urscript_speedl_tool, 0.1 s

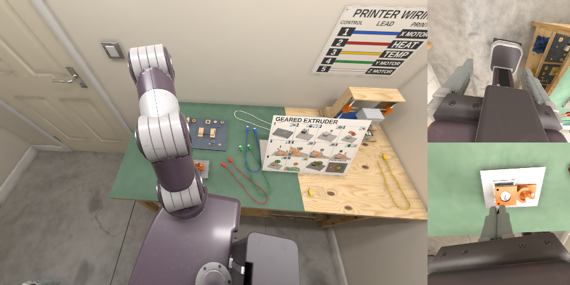R -137 742 347, 0 100 -1, 100 0 6, 5. L -465 630 -131, 0 100 0, 18 0 98, 94. Base. Head -79 58. Camera 1702, 0 85 53, 100 0 0

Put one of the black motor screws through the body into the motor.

speedl(in_tool([-0.001, 0.003, 0.006, 0.00, 0.00, 0.00]), a=5) # right
rq_move(255) # right
speedl(in_tool([0.000, 0.000, 0.000, 0.00, 0.00, 0.00]), a=5) # left
rq_move(0) # left
set_base([0.000, 0.000, 0.00])
set_head([0.00, 0.00])
